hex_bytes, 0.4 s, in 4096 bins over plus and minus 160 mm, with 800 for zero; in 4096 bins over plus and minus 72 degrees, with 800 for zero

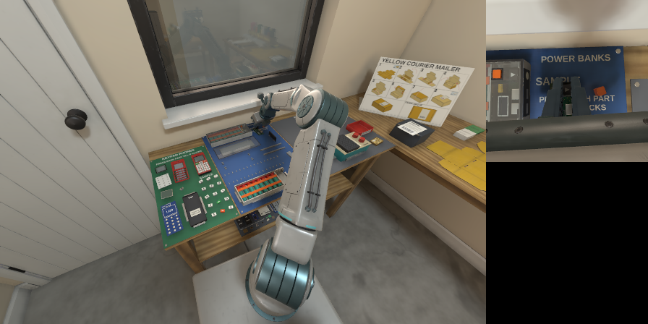R 76 564 817, -25 85 47, 88 -1 48, 10. Base. Camera 586, 0 72 69, 100 0 0

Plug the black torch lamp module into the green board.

7DB80283F800800800FFF800800800
